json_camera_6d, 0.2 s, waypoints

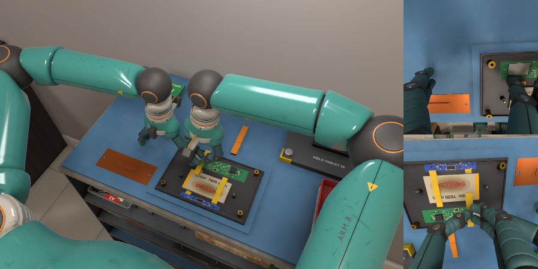R 1 57 759, -4 60 80, -91 -36 22, 0, tips 0 -7 145, 12 7 147, -12 7 147. L -90 40 816, 2 59 81, 87 39 -31, 126, tips 0 75 145, 12 -74 146, -12 -74 146. Base. Camera 700, -4 -61 -79
{"right": {"position": [0.001, 0.057, 0.759], "rotation": [-0.416, 0.721, -0.555, -0.909, -0.355, 0.219], "gripper": 0.000, "thumb": [0.000, -0.007, 0.145], "index": [0.012, 0.007, 0.147], "middle": [-0.012, 0.007, 0.147]}, "left": {"position": [-0.090, 0.040, 0.816], "rotation": [0.497, -0.708, 0.502, 0.867, 0.391, -0.308], "gripper": 0.126, "thumb": [0.000, 0.075, 0.145], "index": [0.012, -0.074, 0.146], "middle": [-0.012, -0.074, 0.146]}, "base": [0.000, 0.000, 0.000]}

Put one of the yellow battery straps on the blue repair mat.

{"right": {"position": [0.027, 0.017, 0.789], "rotation": [-0.416, 0.721, -0.554, -0.909, -0.350, 0.226], "gripper": 0.000, "thumb": [0.000, -0.001, 0.143], "index": [0.012, 0.002, 0.145], "middle": [-0.012, 0.000, 0.144]}, "left": {"position": [-0.092, 0.045, 0.824], "rotation": [0.496, -0.704, 0.508, 0.868, 0.420, -0.266], "gripper": 0.117, "thumb": [0.000, 0.067, 0.149], "index": [0.012, -0.074, 0.146], "middle": [-0.012, -0.074, 0.146]}, "base": [0.000, 0.000, 0.000]}
